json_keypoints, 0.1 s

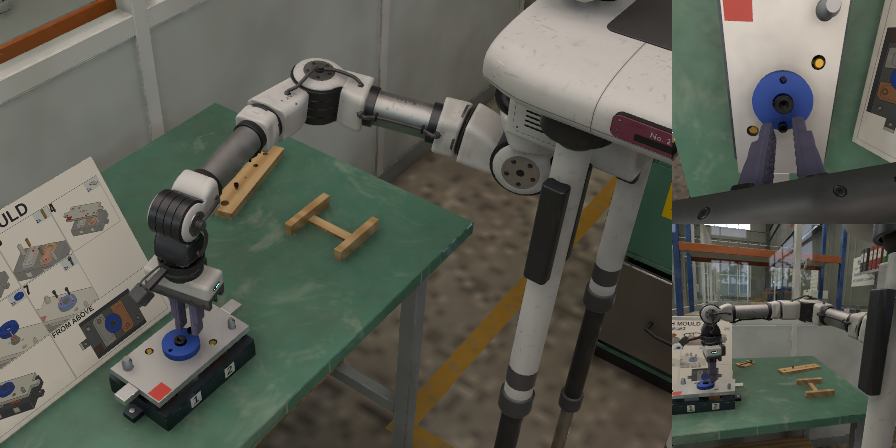R 542 491 896, 3 0 -100, 96 27 3, 18. Base. Camera -254 1119 1935, 48 -60 -64, -78 -62 0
{"arm": {"points": [537.9, 490.4, 1016.1, 523.5, 485.8, 895.5, 560.4, 496.0, 896.8]}, "base": [0.0, 0.0, 0.000]}

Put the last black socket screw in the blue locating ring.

{"arm": {"points": [539.0, 487.4, 1038.2, 522.6, 482.3, 917.5, 563.3, 493.5, 918.9]}, "base": [-0.1, -0.1, 0.000]}
